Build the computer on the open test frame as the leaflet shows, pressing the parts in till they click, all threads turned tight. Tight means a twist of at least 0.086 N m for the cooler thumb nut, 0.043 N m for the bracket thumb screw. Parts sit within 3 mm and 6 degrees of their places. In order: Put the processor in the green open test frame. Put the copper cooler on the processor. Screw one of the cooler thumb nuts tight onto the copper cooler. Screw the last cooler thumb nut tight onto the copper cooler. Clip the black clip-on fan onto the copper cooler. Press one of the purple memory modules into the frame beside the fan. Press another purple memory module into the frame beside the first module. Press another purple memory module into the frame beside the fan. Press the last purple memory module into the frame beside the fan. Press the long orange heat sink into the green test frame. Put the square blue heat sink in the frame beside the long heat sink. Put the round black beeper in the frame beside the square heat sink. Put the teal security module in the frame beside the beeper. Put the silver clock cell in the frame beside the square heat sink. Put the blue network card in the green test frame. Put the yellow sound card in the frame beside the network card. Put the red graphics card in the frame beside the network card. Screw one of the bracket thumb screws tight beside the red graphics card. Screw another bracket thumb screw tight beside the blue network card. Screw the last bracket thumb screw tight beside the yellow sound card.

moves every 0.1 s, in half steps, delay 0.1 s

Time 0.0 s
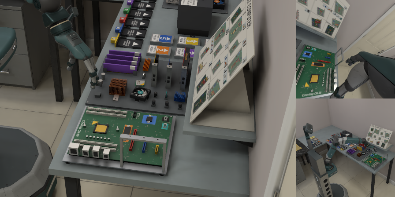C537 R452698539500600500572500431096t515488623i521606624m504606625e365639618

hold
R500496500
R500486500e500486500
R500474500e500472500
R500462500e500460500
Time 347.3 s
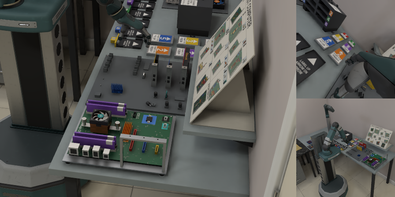C537 R487745669497600500600503495096t515488623i523604625m506606626e420613669

B540500499
B549500499
B557500499
B563500499
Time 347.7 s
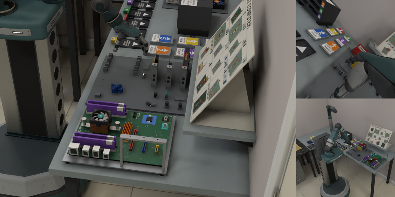C537 R484745652497600500600503495096t515488623i523604625m506606626e417613654

B567500498
B570500498
B571500498
B569500499
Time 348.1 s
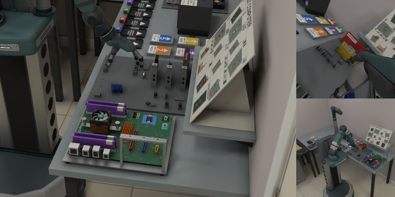C537 R478745620497600500600503495096t515488623i523604625m506606626e411613619

B565500499
B560500499
B553500499
B544500499
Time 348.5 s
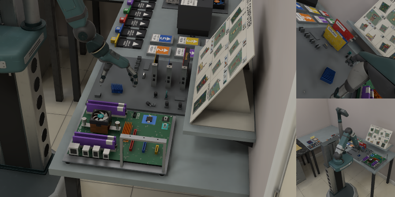C537 R474745597497600500600503495096t515488623i523604625m506606626e408613600

B535500499
B524500499
B513500500
B504500506
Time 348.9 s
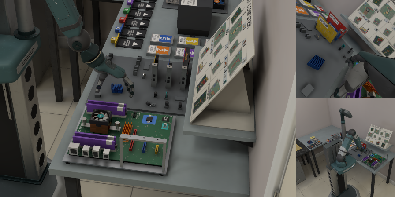C537 R472745584497600501600503494096t515488623i523604625m506606626e405613584

B499500521
B499500540
R501498502 B500500554
B500500556
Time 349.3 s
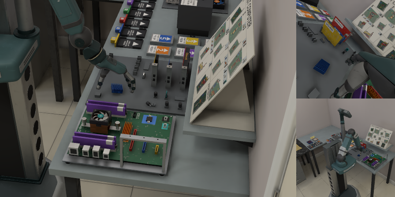C537 R473745593497600500600503502096t515488623i523604625m506606626e406613587

B500500547
B500500529
R500500498
R499500496
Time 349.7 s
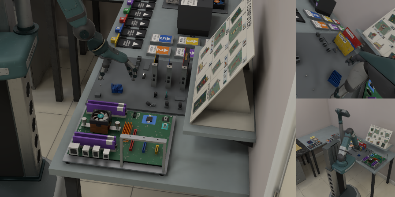C537 R473745607497600500599503513096t515488623i523604625m506606626e407613594

hold
hold
hold
R500510502t500508502i501495501m500495500
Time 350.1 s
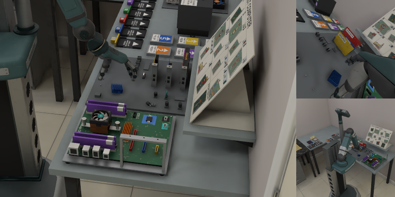C537 R473745606497600500599503513096t515488623i523604625m506606626e407613594

R500522502t500516502i501488501m500488500
R500530502t500515501
R500530502500498500500t500510500i500494499m500489500
R501528504t500508500i500493499m500489500
